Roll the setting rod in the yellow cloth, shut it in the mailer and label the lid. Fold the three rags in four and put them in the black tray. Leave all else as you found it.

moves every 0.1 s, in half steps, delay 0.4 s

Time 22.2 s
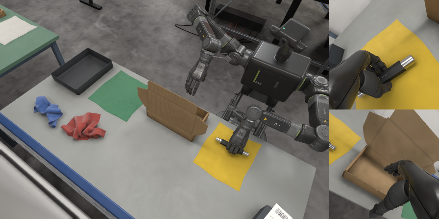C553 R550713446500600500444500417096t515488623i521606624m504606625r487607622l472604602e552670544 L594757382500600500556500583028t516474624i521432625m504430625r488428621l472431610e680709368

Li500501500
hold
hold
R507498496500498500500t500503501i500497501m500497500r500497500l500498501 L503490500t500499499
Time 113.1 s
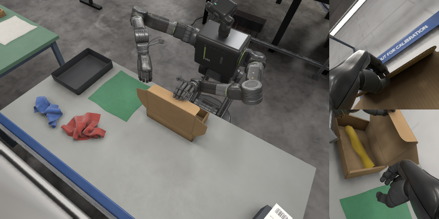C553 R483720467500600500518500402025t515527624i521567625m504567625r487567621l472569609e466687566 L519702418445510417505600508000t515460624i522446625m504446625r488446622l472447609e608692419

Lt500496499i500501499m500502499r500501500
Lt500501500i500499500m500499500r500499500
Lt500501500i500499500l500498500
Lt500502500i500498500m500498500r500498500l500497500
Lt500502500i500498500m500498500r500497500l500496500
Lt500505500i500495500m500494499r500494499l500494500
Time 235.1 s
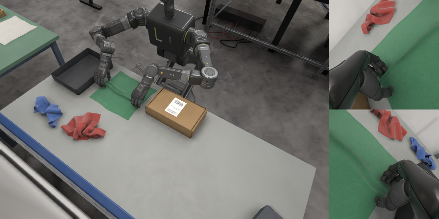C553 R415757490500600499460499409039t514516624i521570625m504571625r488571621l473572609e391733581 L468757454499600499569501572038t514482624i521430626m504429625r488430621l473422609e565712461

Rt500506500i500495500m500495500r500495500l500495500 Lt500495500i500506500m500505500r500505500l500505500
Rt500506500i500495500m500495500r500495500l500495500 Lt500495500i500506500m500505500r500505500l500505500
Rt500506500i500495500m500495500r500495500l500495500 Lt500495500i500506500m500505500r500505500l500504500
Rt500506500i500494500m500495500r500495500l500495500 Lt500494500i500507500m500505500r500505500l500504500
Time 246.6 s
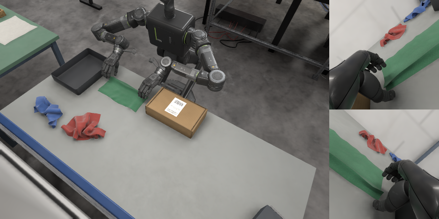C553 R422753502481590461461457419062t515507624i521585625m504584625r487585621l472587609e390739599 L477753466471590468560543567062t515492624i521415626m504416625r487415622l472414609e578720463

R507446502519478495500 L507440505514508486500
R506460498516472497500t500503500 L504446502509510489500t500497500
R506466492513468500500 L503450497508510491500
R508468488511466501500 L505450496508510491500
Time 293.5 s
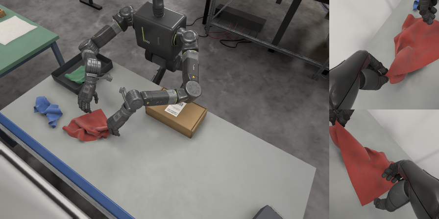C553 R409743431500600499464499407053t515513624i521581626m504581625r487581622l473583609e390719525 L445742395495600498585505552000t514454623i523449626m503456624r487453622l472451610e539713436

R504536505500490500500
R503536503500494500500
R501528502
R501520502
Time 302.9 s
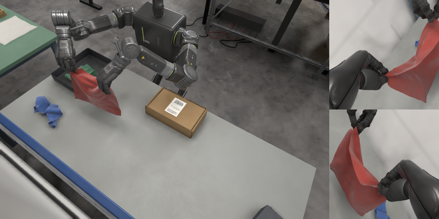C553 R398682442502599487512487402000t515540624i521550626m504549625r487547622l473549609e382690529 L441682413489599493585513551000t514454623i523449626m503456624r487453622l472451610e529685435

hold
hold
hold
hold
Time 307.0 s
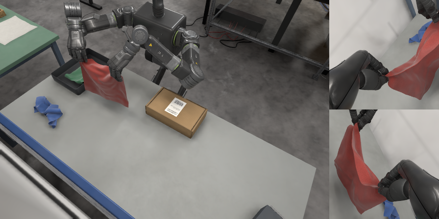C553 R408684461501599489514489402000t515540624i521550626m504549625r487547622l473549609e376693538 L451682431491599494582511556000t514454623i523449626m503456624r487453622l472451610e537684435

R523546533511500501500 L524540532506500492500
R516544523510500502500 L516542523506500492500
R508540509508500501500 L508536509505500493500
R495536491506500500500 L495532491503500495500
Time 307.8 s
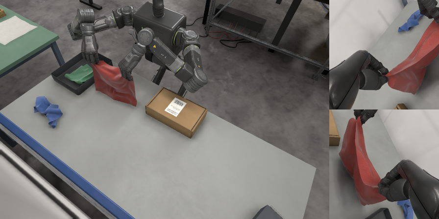C553 R416699474500600500514500401000t515540624i521550626m504549625r487547622l473549609e374701544 L460696444499600500581500559000t514454623i523449626m503456624r487453622l472451610e542690434

R465526449503500500500 L468522449502500499500
R469524453503500500500 L469524453502500499500
R471524456 L470524458502500499500
R472524458501500502500 L471522459500500497500
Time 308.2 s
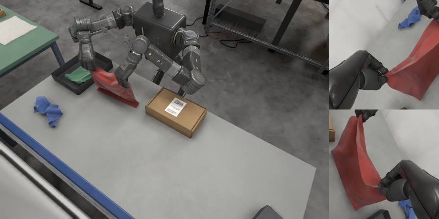C553 R411706466500600503514503401000t515540624i521551626m504549625r487547622l473549609e375704542 L455702437503600502581496559000t514454623i523449626m503456624r487453622l472451610e539693434

R471524459 L472522458
R471522459501500502500 L471522459500500500500e478500502
R472522458 L472524458502500499500
R474522459501500502500 L474524459
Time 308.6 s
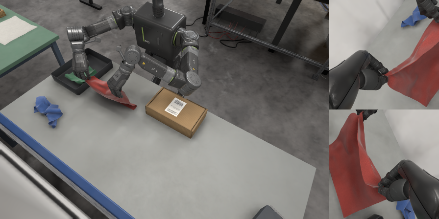C553 R404712456499600506514506401000t515540624i521551626m504549625r487547622l473549609e377705538 L448707427505600504581494559000t514454623i523449626m503456624r487453622l472451610e535695434

R474526459 L472526461
R472526461 L472528461
R472528461497500500500 L474528459497500503500
R473528462494500500500 L475528461
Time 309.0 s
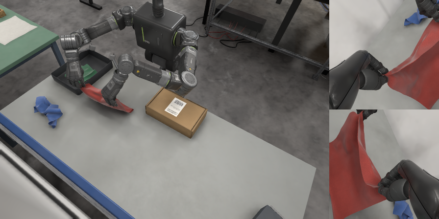C553 R398717447499600508514508401000t515540624i521551626m504549625r487547622l473549609e380705533 L442712417506600505581492559000t514454623i523449626m503456624r487453622l472451610e530696435

R475528464 L475526464498500504500
R480522470 L478522471498500504500
R485516479497500500500 L486516478497498503500
L494508490
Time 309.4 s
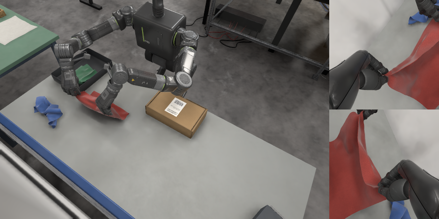C553 R392723438499600508514508401000t515540624i521551626m504549625r487547622l473549609e384705528 L436719408506600505581492558000t514454623i523449626m503456624r487453622l472451610e524697436

R500500500 L499500498498500501500
hold
R501498502498502501500
hold
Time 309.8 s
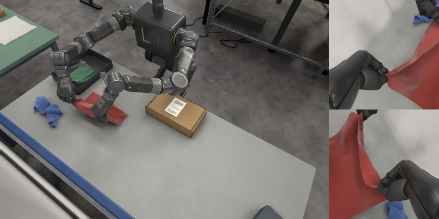C553 R387729431499600506515506401000t515540624i521551626m504549625r487547622l473549609e387706524 L431724402505600504581494559000t514454623i523449626m503456624r487453622l472451610e520699437

hold
hold
hold
R503502510 L505502509498500501500
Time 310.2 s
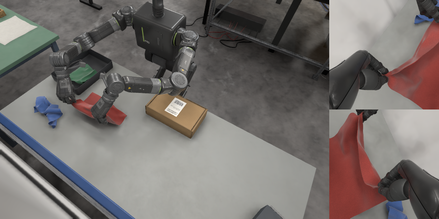C553 R387729431499600505514505401000t515540624i521551626m504549625r487547622l473549609e387706524 L431724401504600503581495559000t514454623i523449626m503456624r487453622l472451610e520699437

R507508518497500500500 L507506518497500503500
R510514528494500500500e479524534 L512512527497500505500
R513514534492498499500 L516512531497500505500
R514514535 L518512534497500505500
R515510534496500498500 L520506536
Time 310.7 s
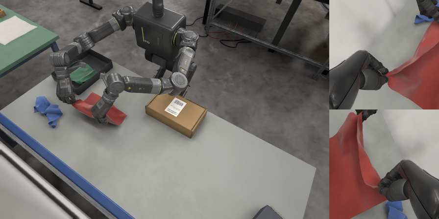C553 R387729431499600505514505401000t515540624i521551626m504549625r487547622l473549609e386707525 L431724401504600503581495559000t514454623i523449626m503456624r487453622l472451610e520700437

R516506531 L521506534e529506497
R516504531 L523504533
R517502530 L522504536
R517502530 L522504536
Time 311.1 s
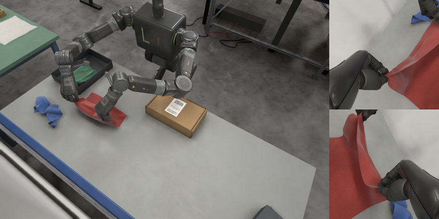C553 R389733437499600501515501401000t515540624i521551626m504549625r487547622l473549609e382712533 L434727407500600500581500559000t514454623i523449626m503456624r487453622l472451610e527704436

R515500524 L519500529
R511500517 L515498521
R508500509 L510498512
R504498505
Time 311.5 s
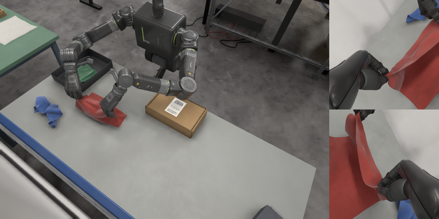C553 R392734443500600500514500401000t515540624i521551626m504549625r487547622l473549609e379716538 L438729414500600500581500559000t514454623i523449626m503456624r487453622l472451610e533706435

hold
hold
hold
R500486500 L498486501498500501500
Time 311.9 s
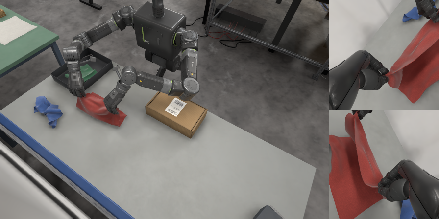C553 R394735447500600500514500401000t515540624i521551626m504549625r487547622l473549609e378717541 L441729419500600500581500559000t514454623i523449626m503456624r487453622l472451610e536707435

R500472500497500500500 L497472497498500504500
R500456497494500500500 L496456493497500505500
R500448497492500499500 L497448490497500505500
R499440493492500499500 L494442490495500507500
R496442493492500499500 L494444490495500507500
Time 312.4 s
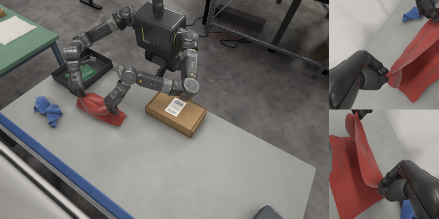C553 R394734447500600500514500401000t515540624i521551626m504549625r487547622l473549609e378716541 L441729419500600500581500559000t514454623i523449626m503456624r487453622l472451610e535706435

R496444493493500498500 L495444488495500507500
R496444493493500498500 L494444487495500507500
R497440490492500499500 L493444485495500507500
R494436487492500499500 L491440484495500507500
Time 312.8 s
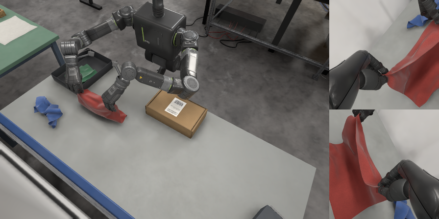C553 R394724445501600495514495401000t515540624i521551626m504549625r487547622l473549609e378713540 L440719416496600497581505559000t514454623i523449626m503456624r487453622l472451610e534702435

R491434484492500499500 L493436482495500507500e486466502
R492432481493500501500 L492434481495500507500e486458502
R490432479493500501500 L490436479494500505500e483464504
R490436479493500498500 L492442481497500505500
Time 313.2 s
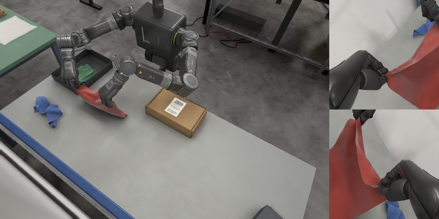C553 R393713443502599490514490402000t515540624i521550626m504549625r487547622l473549609e378708537 L438708413491599494580511559000t514454623i523449626m503456624r487453622l472451610e532698435

R491446484492500499500 L494448484495500507500
R494464490493500501500 L495466488495500507500
R497490497494500500500 L499492496
R501514502 L504516502
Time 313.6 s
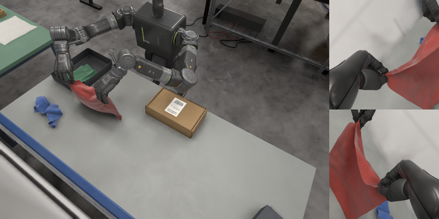C553 R391699439502599485514485402000t515540624i521550626m504549625r487547622l473549609e380700532 L436695409487599491580516558000t514454623i523449626m503456624r487453622l472451610e529690435

R506540508 L508538509
R510546515 L510546515
R516544526e483530527 L515542524
R523534533503500500500e484528531 L523532533502500499500
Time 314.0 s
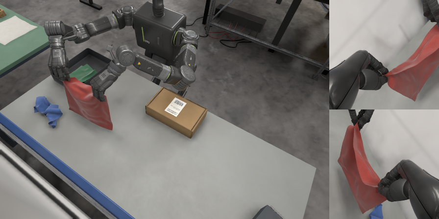C553 R389691436503598480514480403000t515540624i521550626m504549625r487547622l473549609e381696530 L434688406483598488579520557000t514454623i523449626m503456624r487453622l472451610e527687435

R529530544e486526530 L530526542
R531526547503500500500 L533524545502500496500
R533526548503500500500 L533526548
R532528544503500500500 L529526546503500497500
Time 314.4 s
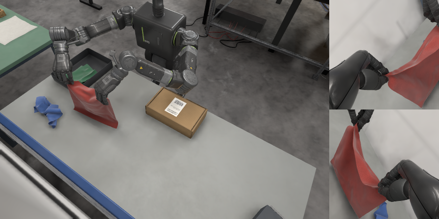C553 R391700438503598480514480403000t515540624i521550626m504549625r487547622l473549609e379703534 L436697408483598488579520558000t514454623i523449626m503456624r487453622l472451610e531694435

R529528544504500499500 L530526542503500497500e528510500
R529528541504500499500 L529526541
R529528541503500500500 L529526541503500497500
R529528541503500500500 L528528542
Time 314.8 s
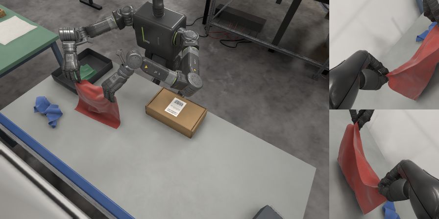C553 R397707447502598482514481403000t515540624i521550626m504549625r487547622l473549609e376708541 L442702417485598489579519558000t514454623i523449626m503456624r487453622l472451610e538697434

R528528542503500500500 L526526541502500496500
R528528542503500500500 L526526541
R528528539503500500500 L528526542503500497500
R528526539506500500500 L529526541503500497500
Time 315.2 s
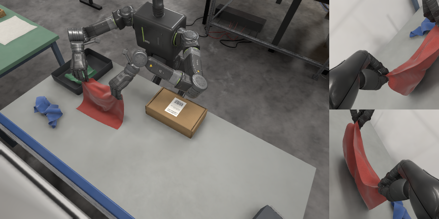C553 R403713456502599484514484402000t515540624i521550626m504549625r487547622l473549609e374713547 L448709426486599490580517558000t514454623i523449626m503456624r487453622l472451610e544700434

R529526541 L528526539502500496500
R529528541506500500500 L528528542503502495500
R528526542506500500500 L528526542
R528524539506498500500 L528524539505500496500
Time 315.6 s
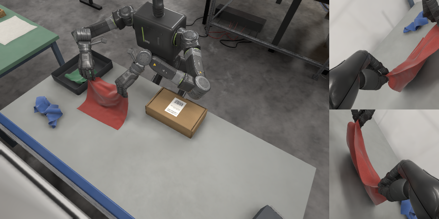C553 R409720464502599485514485402000t515540624i521550626m504549625r487547622l473549609e373717554 L453715434488599491580515559000t514454623i523449626m503456624r487453622l472451610e548703435

R523520533 L521520532
R518516524503500500500 L518516524502500496500
R509508514 L509508514
hold
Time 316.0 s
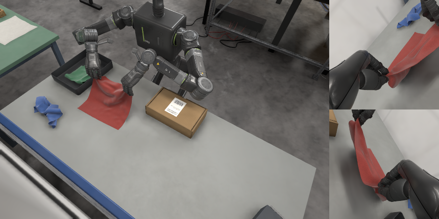C553 R414725473501599489514489402000t515540624i521550626m504549625r487547622l473549609e373719558 L459721443491599493580511558000t514454623i523449626m503456624r487453622l472451610e552706436

R501498502
L501496502
hold
hold
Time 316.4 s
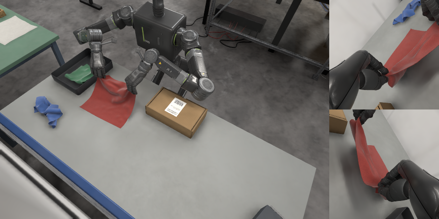C553 R418729478501600491514491401000t515540624i521550626m504549625r487547622l473549609e372721561 L463724448493600495580509559000t514454623i523449626m503456624r487453622l472451610e554707436

hold
hold
hold
R496504495503500500500 L498502494502500499500
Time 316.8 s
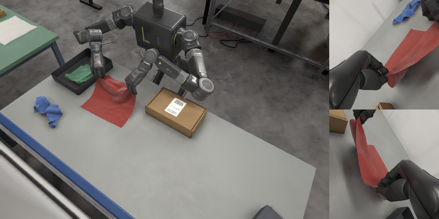C553 R418729478501600491514491401000t515540624i521550626m504549625r487547622l473549609e372721561 L463724448493600495581509559000t514454623i523449626m503456624r487453622l472451610e554707436

R490512488508500501500 L491510486503500495500e493496498
R484520477511500501500 L484518477508500491500
R480524470513500503500 L478520471509500489500
R476522465513500503500 L476522465508498488500
R476518462513500503500 L478520464507498489500
R476516462513500503500 L478518464506498492500
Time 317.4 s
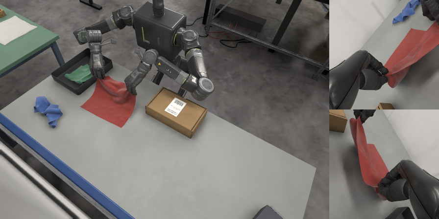C553 R417731477501600494514494401000t515540624i521551626m504549625r487547622l473549609e373721560 L462725446495600496581507559000t514454623i523449626m503456624r487453622l472451610e553707436

R478516461511500501500 L478516464506498492500
R476514462510500502500 L478516464505496491500
R476516462510500502500 L476518462505496491500
R478518464510500502500 L478522464506496492500
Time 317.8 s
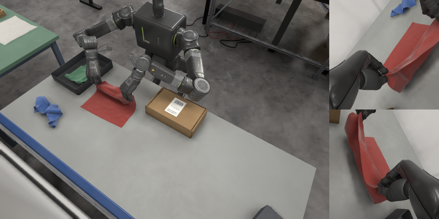C553 R412735470500600503514503401000t515540624i521551626m504549625r487547622l473549609e374721554 L457730439503600502580496560000t514454623i523449626m503456624r487453622l472451610e548708435

R480520467510500502500 L481524469506496492500
R481524469510500502500 L483528470505496493500
R483524470510500502500 L484532472505496493500
R486528470510500502500 L484536472506496492500
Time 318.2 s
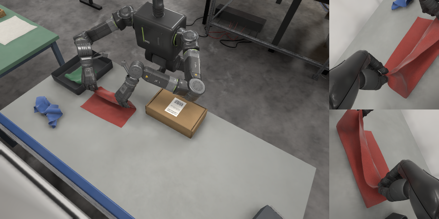C553 R407739462499599512514512402000t515540624i521551626m504549625r487547622l473549609e377720546 L453734432510599508578488561000t514454623i523449626m503456624r487453622l472451610e542708435

R487528475510500502500 L485538476506496492500
R489526481507500502500 L489532481503496495500
R493518485504500502500 L493524488502498496500
R498508494 L498510494
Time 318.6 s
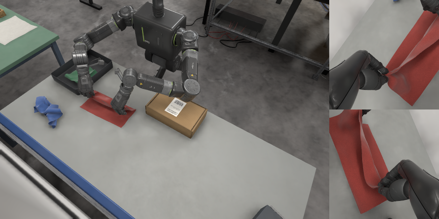C553 R402745455498598520514520403000t515540624i521551626m503549625r487547622l473549609e380719539 L449740425515598513576480562000t514454623i523449626m503456624r487453622l472451610e536710435

hold
hold
hold
L500498500500498500500
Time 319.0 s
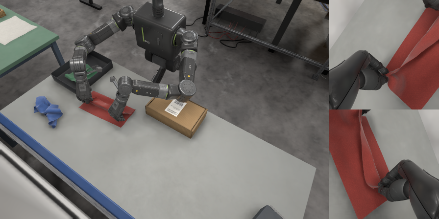C553 R400750450497597526514526404000t515540624i521551626m503549625r487547622l473549609e383719534 L446747420519597517573474563000t514454623i523449626m503456624r487453622l472451610e532711436

hold
hold
hold
hold
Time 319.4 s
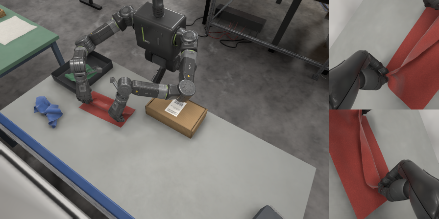C553 R400750450496597525514526404000t515540624i521551626m503549625r487547622l473549609e383719534 L446748420520597517573474563000t514454623i523449626m503456624r487453622l472451610e532712436

R500496500501508502500e499492498 L500498503500502500500
R498494501501516502500
R498492501500524500500 L501498502500502500500
R500494503500530500500 L501500502500502500500
R500494503500534500500 L501500502500502500500
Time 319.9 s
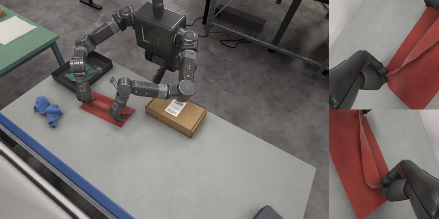C553 R400751450497597525514526404000t515540624i521551626m503549625r487547622l473549609e383719534 L446748420520597517573474564000t514454623i523449626m503456624r487453622l472451610e531712436

R500494503500534500500 L501500502500502500500
R500494503500532500500 L501500502500504500500
R500494503500532500500
R498494501500534500500 L501500502500502500500
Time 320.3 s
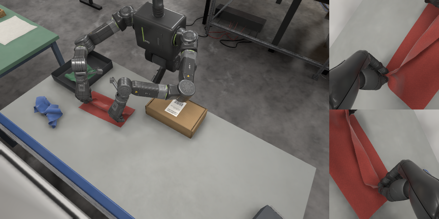C553 R400750450501597526496526404000t515540624i521551626m503549625r487547622l473549609e383718534 L446748420520597517574474562000t514454623i523449626m503456624r487453622l472451610e531712436

R498494501500534500500 L501500502500502500500
R500496503500534500500 L501500502500504500500
R500496503501534502500 L501500502
R500498503501534502500 L500500503500502500500
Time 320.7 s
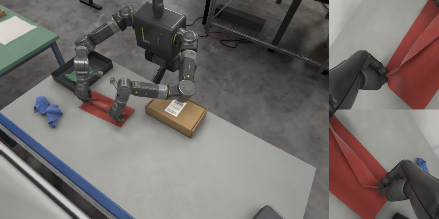C553 R399749450507597525473526407000t515540624i521551626m504549625r487547622l473549609e383718534 L446749420520597517575474561000t514454623i523449626m503456624r487453622l472451610e531712436

R498498501500534500500 L500502503
R498500501502534499500 L500502503502502499500
R498498501502534499500 L501502502
R498498501502532499500e507494489 L501500502502502499500
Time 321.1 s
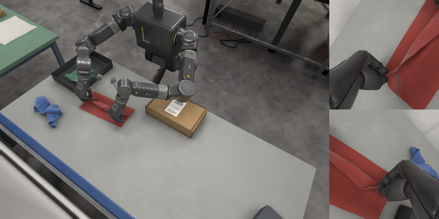C553 R399748450513596523451526417000t515540624i521551626m504549625r487547622l473549609e384719533 L446749420521597516576474559000t514454623i523449626m503456624r487453622l472451610e531712436

R498500501502532499500 L501502502
R498500501502534499500 L500502500500502497500
R497502500502534499500 L500502500
R497502500500534500500 L500500500502502499500
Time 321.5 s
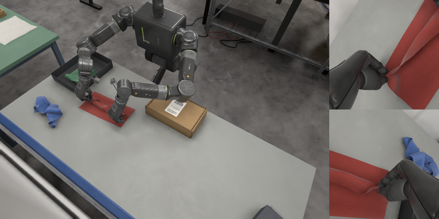C553 R399749450519596519433527431000t515540624i521551626m504549625r487547622l473549609e385719531 L446750420521596517576473558000t514454623i523449626m503456624r487453622l472451610e531712437

R497502500500532500500 L501502502
R500502500502526499500 L501502502500502500500
R498500501502520499500
hold
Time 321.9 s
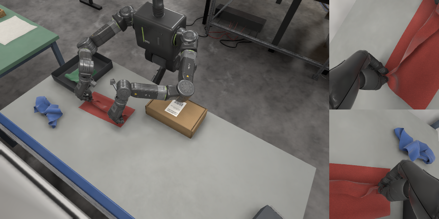C553 R399749449524596515418529450000t515540624i521552626m504550625r487547622l473549609e387719529 L446751420523596517577471557000t514454623i523449626m503456624r487453622l472451610e530712437

hold
R501498502
hold
hold
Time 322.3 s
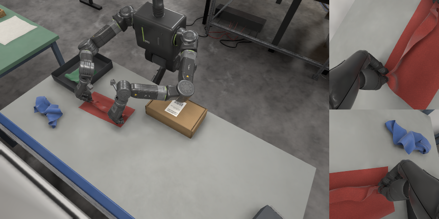C553 R398750449527596511411529465000t516541624i521552626m504550625r487547622l473549609e389719527 L446751420523596517577471556000t514454623i523449626m503456624r487453622l472451610e530713437

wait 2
R501498502500502500500
hold
R500502503497496505500
R500510503493492514500
R498516501493488519500 L500498503
R498516501491488521500
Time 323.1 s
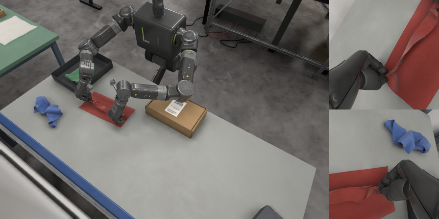C553 R398750449527596511411530466000t516541624i521552626m504550625r487547622l473549609e389720526 L446751420523596517577471556000t514454623i523449626m503456624r487453622l472451610e530713437

R498512501494492515500
hold
R501498502498500501500
hold
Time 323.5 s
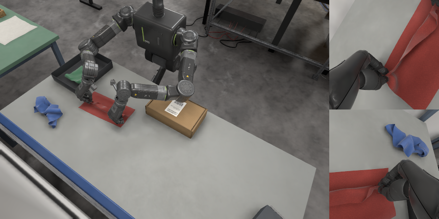C553 R398753449517598508411519459000t516541624i521552626m504550625r487547622l473549609e389721528 L446751420523596517577471556000t514454623i523449626m503456624r487453622l472451610e530713437

hold
R498498501
R497500500500498503500t503526488i498483493m501494497r500504500l499503500
R494500500498498504500t501507496i500500499m500506499r500510500l498510501
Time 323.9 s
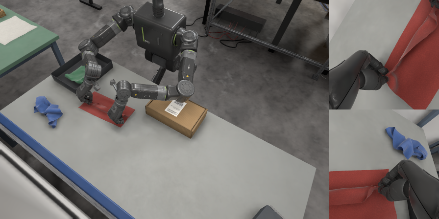C553 R397754449512599506411514457000t516541624i521552626m504550625r487547622l473549609e388722529 L446751420523596517577471556000t514454623i523449626m503456624r487453622l472451610e530713437

R494498500497498505500t499489500i499512500m500513500r499519501l499521501
R494498500497498505500t499484500i497516500m500517499r500520501l500516500
R496500498497498505500t500481501i498517500m501514500r501512500
R496500498497498505500t500490501i499509499r501506499l501505499
R494500500497498505500t500497500i499503499m500503500
